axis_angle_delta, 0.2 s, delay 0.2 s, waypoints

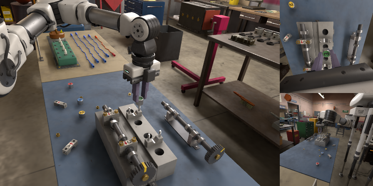R 621 -63 173, 0 1 -100, 100 4 0, 25. Base. Camera 272 -499 530, 53 67 -52, 80 -59 6

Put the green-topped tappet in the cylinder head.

position: -0.6 -1.0 -3.9; rotation: -0.04 0.16 -0.99 2.8; gripper: 0.0
base: 0.0 0.0 0.0
